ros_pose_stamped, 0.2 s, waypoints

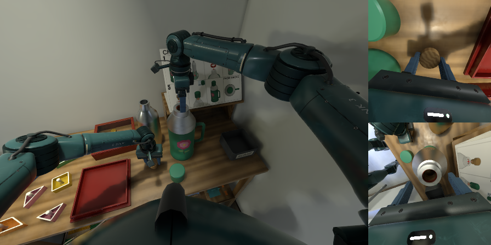R 564 -22 346, -1 -1 -100, 100 7 -1, 90. L 475 127 43, -1 -1 -100, 0 100 -1, 47. Base. Camera 110 -5 679, 71 -4 -71, -6 -100 0
right_pose: {position: {x: 0.5638, y: -0.0221, z: 0.3456}, orientation: {x: 0.682, y: 0.731, z: -0.006, w: 0.001}}
right_gripper: {position: 0.0896}
left_pose: {position: {x: 0.4751, y: 0.1268, z: 0.0426}, orientation: {x: 0.002, y: -1.000, z: 0.005, w: 0.003}}
left_gripper: {position: 0.0472}
base: {forward: 0.0000, left: 0.0000, turn_left: 0.000}

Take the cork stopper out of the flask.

right_pose: {position: {x: 0.5634, y: -0.0209, z: 0.3420}, orientation: {x: 0.685, y: 0.728, z: -0.005, w: 0.003}}
left_pose: {position: {x: 0.4749, y: 0.1268, z: 0.0406}, orientation: {x: 0.002, y: -1.000, z: 0.006, w: 0.003}}
left_gripper: {position: 0.0354}
base: {forward: 0.0000, left: -0.0001, turn_left: 0.000}
